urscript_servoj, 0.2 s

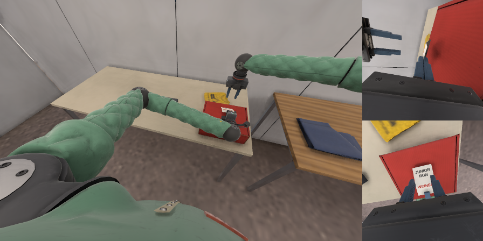R joints 97 33 -106 94 94 -78 59, 830 -101 232, 0 -1 -100, 3 -100 1, 40. L joints 68 19 -100 113 -10 -97 10, 738 -102 171, 96 3 -27, -27 -1 -96, 0. Torso joints 760. Base. Head 17 49. Camera 141 21 715, 62 20 -76, 29 -96 0
servoj([1.6844, 0.5703, -1.8422, 1.6443, 1.6404, -1.3563, 1.0244]) # right
rq_move(163) # right
servoj([1.1936, 0.3360, -1.7458, 1.9682, -0.1670, -1.6848, 0.1673]) # left
rq_move(255) # left
set_torso([0.760])
set_base([0.000, 0.000, 0.0000])
set_head([0.2995, 0.8492])

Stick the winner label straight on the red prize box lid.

servoj([1.1935, 0.3380, -1.7459, 1.9691, -0.1677, -1.6837, 0.1675]) # left
rq_move(250) # left
set_base([0.000, 0.000, -0.0003])
set_head([0.2969, 0.8492])
